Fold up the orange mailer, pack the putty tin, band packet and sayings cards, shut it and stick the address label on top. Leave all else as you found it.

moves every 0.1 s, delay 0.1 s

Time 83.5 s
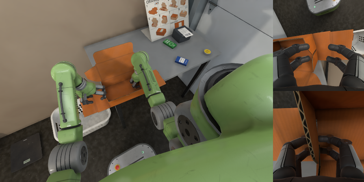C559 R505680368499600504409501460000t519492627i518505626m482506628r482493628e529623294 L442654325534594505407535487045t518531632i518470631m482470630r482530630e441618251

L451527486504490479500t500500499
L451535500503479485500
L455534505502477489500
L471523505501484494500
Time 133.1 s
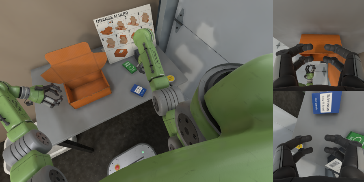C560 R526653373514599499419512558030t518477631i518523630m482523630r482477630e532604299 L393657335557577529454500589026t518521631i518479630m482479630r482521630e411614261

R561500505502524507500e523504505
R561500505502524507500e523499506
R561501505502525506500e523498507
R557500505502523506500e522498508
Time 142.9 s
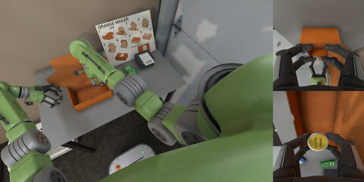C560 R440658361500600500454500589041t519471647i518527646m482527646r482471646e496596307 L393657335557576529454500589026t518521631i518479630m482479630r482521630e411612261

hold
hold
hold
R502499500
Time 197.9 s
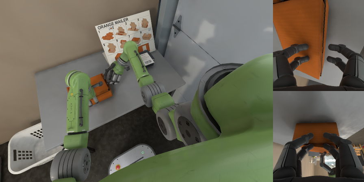C559 R456667369442575469548500412025t518479646i518521646m482522648r482476647e519620316 L432666339488597522545525415047t519531630i518468630m482468631r482531630e447618249

hold
Li500500501
Lm500501500
Rr500501500
Rm500500499 Li500501501
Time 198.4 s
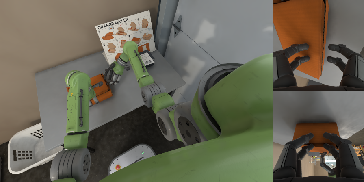C559 R456667368442575469548500412025t518479646i518521646m482522647r482478646e519620315 L433666339488597522545525414047t519531631i518468631m482468631r482531630e447618249

hold
Li500501500
R500503498 L500504498497500498500
R500507497501501498500 L501511497492500495500
R500509496 L501514497491500495500m500501499
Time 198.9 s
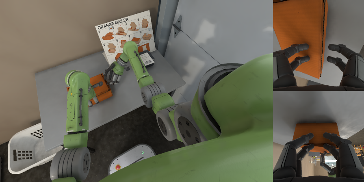C559 R456667369442576470547501412025t518479646i518521646m482522646r482479646e519621315 L433668338491598517546520413046t519531631i518469631m482468631r482531630e447617251

Rm500499501 L500512498
R500509497500500498500 L499508499498500499500
hold
Rm500499502r500501501
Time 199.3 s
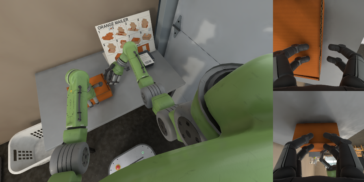C559 R456668369442576471547501412025t518479646i518521646m482521646r482478646e519621315 L433671338493599513546515413046t519531631i518469630m482469630r482531630e446617254

Lm500500501
hold
R500509497 L500501499t500493500i500505501m500504501r500495500
R500507497 L500493499t500494500
R500506497 L497485500499503500500t500495500r500495500
R500504497r500502500 L493477502500507500500t500498500i500505500m500505500r500495500
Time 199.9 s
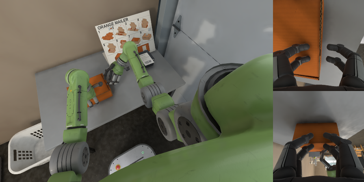C559 R456667369442576470547501412025t518479646i518521646m482521646r482478647e519621316 L433670338494599512546514413038t519526631i518472631m482472630r482528630e446616254

R503499498 L487477503499516501500t500498500i500505500m500505500r500495500
R508492501 L479480505497525501500i500505500m500505500r500495500
R514485506498507499500 L473484507496532501500t500498500i500505500m500505500r500495500
R518481510495518500500r500499500 L471485507497534501500t500497500i500505500m500505500r500495500
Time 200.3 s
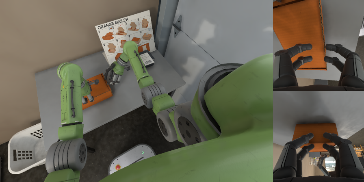C560 R458665369443577470546500411025t518479646i518521646m482520647r482480647e521620314 L427661339496599511521512403029t519523631i518478631m482478630r482522630e443612258

R519484510492528501500m500500499r500499500 L472485507497534501500t500497500i500505500m500505500r500495500
R517487510491533502500 L473485506497534501500t500496500i500505500m500505500r500495500
R516490509490535502500 L473484506497534501500t500496500i500505500m500505500r500495500
R515491509489536502500m500501500 L472485506497534501500t500496500i500505500m500505500r500495500
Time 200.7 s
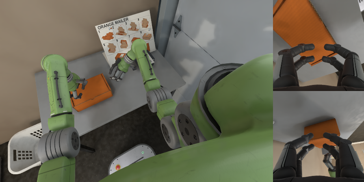C560 R465659374433573487507490401025t518479646i518521646m482520647r482479647e528624306 L415655342500600508472507404019t519519631i518484631m482483630r482516630e436607266

R514492509489536502500 L471485507497534502500t500496500i500505500m500505500r500495500
R514491510490536502500 L471485507497534502500t500496500i500505500m500505500r500495500
R514491510490536501500e504503487 L472485507497534501500t500496500i500505500m500505500r500495500e483490521
R514491509490536502500e504504479 L473485507497534501500t500496500i500505500m500505500r500495500e482488520
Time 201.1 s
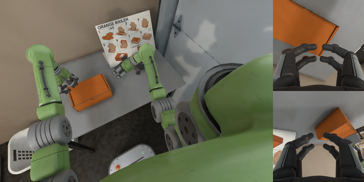C560 R471656379431571512458474413025t518479646i518521646m482521647r482479647e531627296 L403649346501600503430502429009t519514631i518490631m482489631r482510630e429602274

R513491509490536502500e503503481 L479488505498527501500t500495500i500505500m500505500r500495500e487489515
R513491509490536502500e501501484 L489493502500514501500t500495500i500504500m500505500r500496500e494494507
R514491509490535502500e499500489 Lt500495500e499501502
R516491510490535502500 Lt500495500
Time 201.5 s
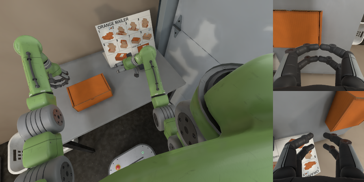C560 R477653383440573532426463444025t518479646i518521646m482521647r482479647e532628290 L396645348501600500412501453000t519509631i518495631m482493631r482506631e426598278

R517492510490536504500 Lt500498498i500504497m500504497r500496497
R519494511491536506500 Lt500498498i500505497m500505497r500494497
R524497511492535509500 Lm500506497
R530501510494534512500
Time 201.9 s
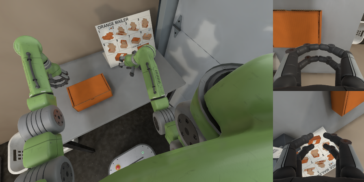C560 R485649389458576550412452499025t518479646i518521646m482521647r482479647e532627287 L396645348500600500412500453000t519508631i518495631m482494631r482506631e426599278

R536505509498530517500
R541512507503522521500
R544517505507516523500 Lm500504497r500495497
R544518503509514524500 Lr500496497
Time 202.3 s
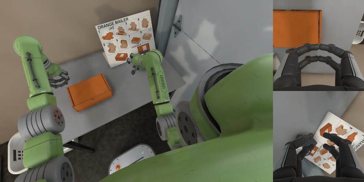C560 R499652393462569562430435529025t518479646i518521646m482521647r482479647e536630281 L396645348500600500412500453000t519508631i518495631m482494631r482506631e426599278

R544518503510513524500 Li500503498
R543519504511513524500 L500500499t500499499
R543519504511513524500 Lm500504498
R542519504511513523500
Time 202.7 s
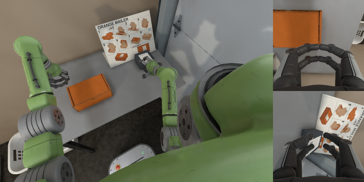C559 R516659395455545577462412529025t518479646i518521646m482521647r482479647e538635270 L396645348500600501412500453000t519508631i518495631m482494631r482506631e426599278

R534514503509510518500 Lm500503498r500497498
R519507501505506510500
R506501500
hold
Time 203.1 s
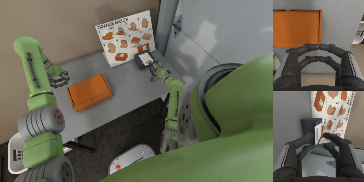C560 R530664397458525587489403522025t518479646i518521646m482521647r482479647e538639267 L396645348500600501412500453000t519508631i518495630m482494631r482506631e426599278

Lm500503498
Lr500497498
hold
hold
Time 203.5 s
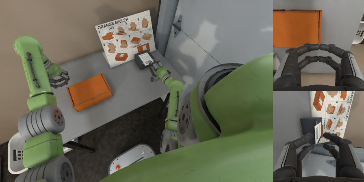C560 R530664397458524587489403522025t518479646i518521646m482521647r482479647e538639267 L396645348500600500412500453000t519508631i518495630m482494631r482506630e426599278

R498505503505500503500 Lm500502498r500498498
R496510507510500505500 Li500502498
R496513509511500506500
R496510510509501505500
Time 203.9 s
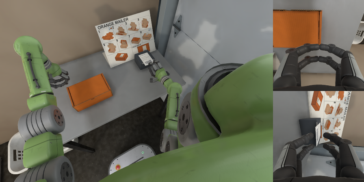C559 R528667400457513589494401511025t518479646i518521646m482521647r482479647e539642270 L396645348500600501412500453000t519508631i518495630m482494630r482506630e426599278

R496506510505501503500
R495502510
R494500511501500500500
R494500510 Lt500499499
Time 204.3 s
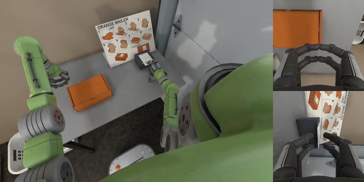C560 R527669404457507590497400506025t518479646i518521646m482521647r482479647e540642275 L396645348500600501412500453000t519508630i518495630m482494630r482506630e426599278

R496500506
hold
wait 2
Rt500502500i500498500m500497500r500504500
Rt500504500i500495500m500495500r500506500
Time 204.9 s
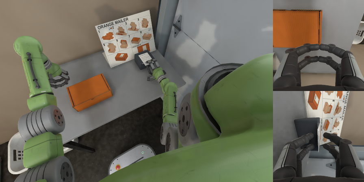C560 R526669406457507590497400506025t518479646i518521646m482521647r482479647e540642277 L396645348500600501412500453000t519508630i518495630m482494630r482506630e426599278

Rm500495500
Rt500504500i500495500m500495500r500506500
Rt500504500i500495500m500495500r500506500 Lm500502499
Rt500504500i500495500m500495500r500506500 Lr500498499
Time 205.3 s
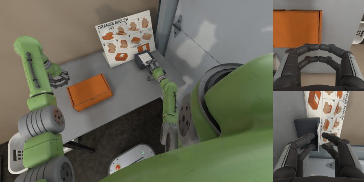C560 R526669406457507590497400506016t518484646i518516646m482516647r482485647e540642277 L396645348500600500412500453000t519508630i518495630m482494630r482506630e426599278

Rt500504501i500495500m500495500r500506500
Rt500504501i500495500m500494500r500506500
Rt500505500i500495500m500494500r500506500
Rt500506500i500495500m500494500
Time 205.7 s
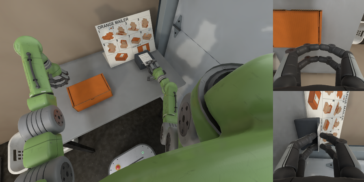C560 R526669406457507590497400506004t518489647i518510647m482509647r482493647e540642277 L396645348500600500412500453000t519508630i518495630m482494630r482506630e426599278

R500498499i500497500m500498499r500502499
R500494499t500504498i500494497m500492496r500508496
R500489499t500509494i500485492m500484491r500518490
R501481498499500499500t500514491i500478487m500476486r500526485
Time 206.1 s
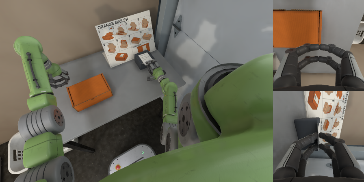C560 R526668406457507590497400506000t518494647i518507647m482507647r482493648e540642276 L396645348500600500412500453000t519508630i518495630m482494630r482506630e426599278

R499473496498500499500t500514492
R488469494496499498500
R473470493494499497500
R458476493492498496500
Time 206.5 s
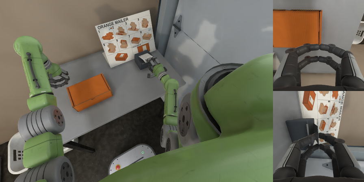C560 R522658405457512589495401511000t518495645i518506645m482506646r482496646e538640272 L396645348500600500412500453000t519508630i518495630m482494630r482506630e426599278

R448482492491498495500
R443485491492498495500
R442486488492498496500
R443488484493498497500
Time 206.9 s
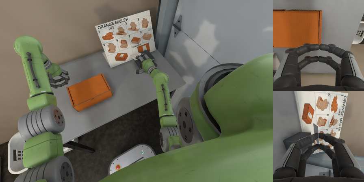C560 R504651402456524587489403521000t518495645i518506645m482506646r482496646e538636271 L396645348500600500412500453000t519508630i518495630m482494630r482506630e426599278

R445490480494498497500
R447493474 Lm500501499
R450494469 Lr500499499
R452496464501499501500
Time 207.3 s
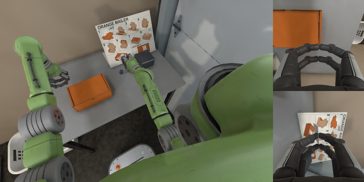C560 R481648395456533583484405529000t518495645i518506645m482506646r482496646e536630270 L396645348500600500412500453000t519508630i518495630m482493630r482506630e426599278

R455498461502499502500 Lm500502499
R456500458503499502500 Lr500498499
R457500457504499502500
R457500457504500503500
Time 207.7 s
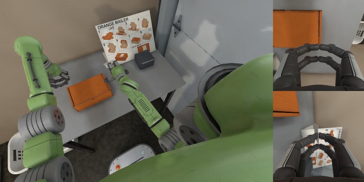C559 R459647377455530584486404526000t518495645i518506645m482506646r482496646e538631266 L396645348500600500412500453000t519508630i518495630m482493630r482507630e426599278

R458500457504500503500
R458499457505500503500
R458499457505499503500
R459500458504499503500
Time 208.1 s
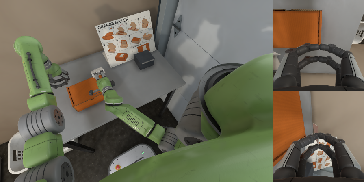C559 R441647360454522586489402519000t518495645i518506645m482506646r482496646e536636267 L396645348500600500412500453000t519508630i518495630m482493630r482507630e426599278

R462500461503499502500
R475500474502500501500
R490500489 Lm500503499
hold
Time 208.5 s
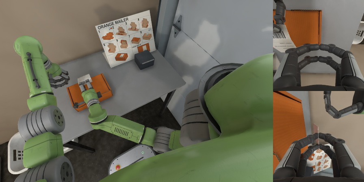C559 R428647347453517587491402515000t518495645i518506645m482506646r482496646e531637269 L396645348500600501412500453000t519508630i518495630m482493630r482507630e426599278

hold
hold
Lm500502499
R500502499
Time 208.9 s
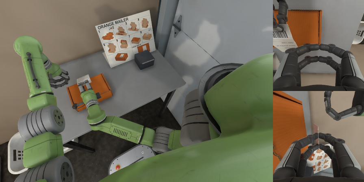C559 R428647347453518587491402515000t518495645i518506645m482506646r482496646e531637269 L396645348500600501412500453000t519508630i518495630m482494630r482507630e426599278

R500509500498499499500
R501514500497499499500
R502515499497499498500
R503513498497500498500 L511501502499500500500
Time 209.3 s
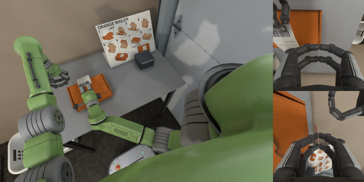C559 R428650347452520586490402518000t518495645i518506645m482506646r482496646e531637269 L396645348500600501412500453000t519508630i518495630m482494630r482507630e426599278

R503511496496500498500 L527504507497499499500
R504509494496500498500 L540506510496499498500
R505508494496500498500 L544507511495499497500
R504507494496500498500 L545507511495499497500
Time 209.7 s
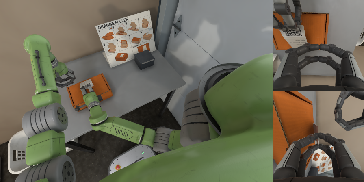C559 R429656346453526584487403522000t518495645i518506645m482506646r482496646e532637269 L406647351502600497412500452000t519508630i518495630m482494630r482507630e430598281

R504507493497500498500 L543506512496499497500
R503505494 L534505509497499498500
L518503503
R500500498499500500500
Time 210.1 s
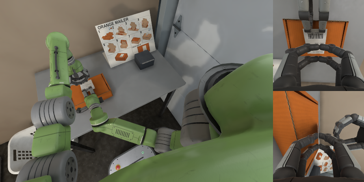C560 R430659344454530583485405526000t518495645i518506645m482506646r482496646e532637268 L422650355505599491413500451000t519508630i518495630m482494630r482507630e436595286

hold
R500499499 L500499499
hold
hold
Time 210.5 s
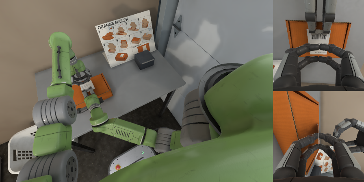C559 R430659343454531583485405527000t518495645i518506645m482506646r482496646e533637268 L424650355505599491413500451000t519508630i518495630m482494630r482507630e437595286

hold
hold
L500499498
hold
hold
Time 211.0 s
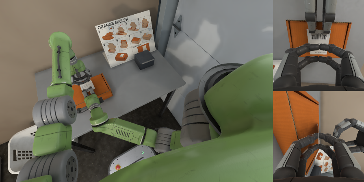C560 R430659343454531583485405527000t518495645i518506645m482506646r482496646e533637268 L424650355505599490413500451000t519508630i518495630m482494630r482507630e436595286

hold
L500512501498500499500
L499525502496500498500
L498531503496500498500
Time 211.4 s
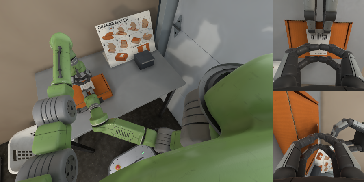C559 R430659344454531583485405527000t518495645i518506645m482506646r482496646e532637268 L423654356506599488413500451000t519508630i518495630m482494630r482507630e436595287

L498529503497500498500
L499523501
L499516500
L500511499501500500500
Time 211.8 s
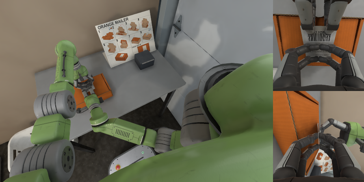C560 R430659343454531583485405527000t518495645i518506645m482506646r482496646e533637268 L423665356509598484413500451000t519508630i518495630m482494630r482507630e435595291

L500511498t500494497i500509495m500509495r500490495
L501512498t500490493i500516489m500516489r500484489
L501512498t500486491i500521485m500521484r500479484
L501510497t500485490i500522484m500523482r500477482
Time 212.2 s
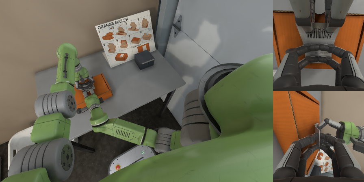C559 R430659344454532583485405528000t518495645i518506646m482506646r482495646e532637268 L422668357509598485413500451000t519507628i518496628m482495629r482505628e434597292

Lm500523484r500477484
Lt499486491
hold
Rt501500500i500501499m500497498r500501500
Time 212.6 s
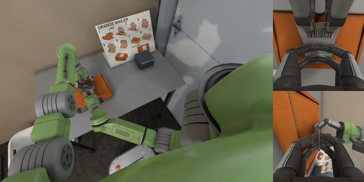C559 R430659344454532583485405528000t518495645i518506646m482506646r482495646e532637269 L422668358509599485413501451000t518506628i518496628m482495629r482505629e434597293

Rt500501500i500504500m500504500 Lt500486491m500524483r500476483
Rt500501500i500504500r500501500
Ri500504499m500504499 Li500522484
Ri500504499m500504499
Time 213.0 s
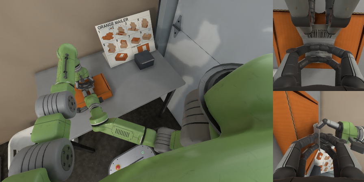C559 R430658344454531583485405527001t518493646i518510646m482510646r482493648e532637269 L422668358509599486413501451000t518506629i518496629m482495629r482505629e434597292

Ri500505500m500504499
Ri500507501m500505500 Lt500485490
hold
Lt500488491i500520485m500521485r500478485
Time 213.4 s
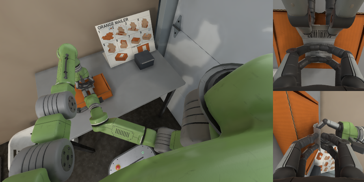C559 R430659344454531583485405527006t518493646i518516646m482515645r482493647e532637269 L422668358508599486413501451000t518506629i518496629m482495629r482505629e434597292

Lt500492494i500515490m500516490r500484490
Ri500508501m500507501 Lt500496497i500508495m500510495r500490495
Rr500501499 Lt500501500i500502499m500503499r500496499
Ri500508501m500507501 Lt501495496i500509493m500511494r500489494
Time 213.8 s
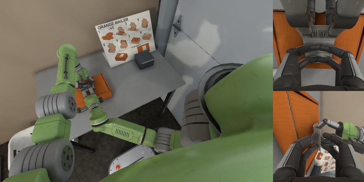C559 R430659344454531583485405527013t518494646i518523647m482521646r482493647e532637269 L422668358508599486413501451000t518507629i518496629m482495628r482505628e434598292

R501500499i500507500m500507500 Lt501488492i500518487m500519488r500481488
R503500495i500507500m500507500r500501500 Lt500485490i500521483m500523485r500477485
R505500492i500506500m500507500 Li500521484
R506499489
